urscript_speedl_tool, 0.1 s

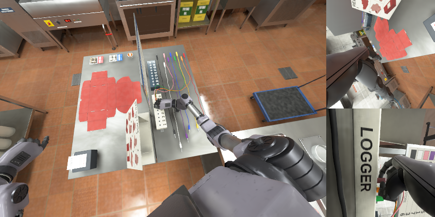R -59 791 362, -72 41 57, -70 -38 -61, 0, tips 10 37 107, 22 56 109, 5 45 63, -12 43 56, -28 40 50. L -573 490 19, -77 49 40, -59 -33 -74, 71, tips 15 12 123, 26 -104 124, 5 -44 74, -11 -40 66, -27 -37 59. Base. Head -34 69. Camera 843, 0 93 36, 100 0 0

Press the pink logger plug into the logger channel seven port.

speedl(in_tool([0.000, 0.000, 0.000, 0.00, 0.00, 0.00]), a=5) # right
rq_move(255) # right
set_thumb([0.000, 0.000, 0.000]) # right
set_index([0.000, 0.000, 0.000]) # right
set_middle([0.000, 0.000, 0.000]) # right
set_ring([0.000, 0.000, 0.000]) # right
set_little([0.000, 0.000, 0.000]) # right
speedl(in_tool([0.000, 0.000, 0.000, 0.00, 0.00, 0.00]), a=5) # left
rq_move(65) # left
set_thumb([0.000, 0.000, 0.000]) # left
set_index([0.000, 0.000, 0.000]) # left
set_middle([0.000, 0.000, 0.000]) # left
set_ring([0.000, 0.000, 0.000]) # left
set_little([0.000, 0.000, 0.000]) # left
set_base([0.000, 0.000, 0.00])
set_head([0.00, 0.00])
